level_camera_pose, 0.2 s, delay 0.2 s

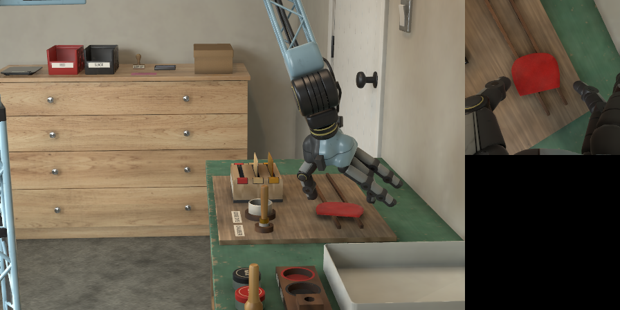R 246 498 1579, 27 90 35, 88 -9 -46, 117, tips 0 -71 176, 30 125 157, 0 69 178, -30 124 157. Camera 569, 0 25 97, 100 0 0
R561624645527590535588491454117t500500500i500500500m500500500r500500500

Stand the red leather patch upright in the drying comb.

R561624647512590543596499474117r500500501
